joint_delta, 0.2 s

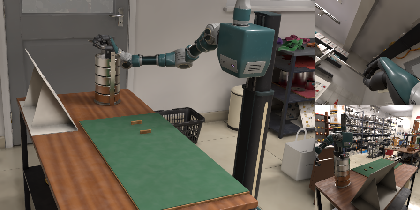R joints -2 55 14 66 25 52 38, 539 -592 257, 100 3 4, -4 1 100, 0, tips 15 40 124, 24 53 125, 6 54 124, -10 43 56, -22 42 51. Torso joints 654. Base. Camera 1195 1547 737, -41 -84 -34, -91 42 5

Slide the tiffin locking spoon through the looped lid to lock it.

R497495505512503489494501t500509497i499496499m500495497r500499500l500500500 B500500500
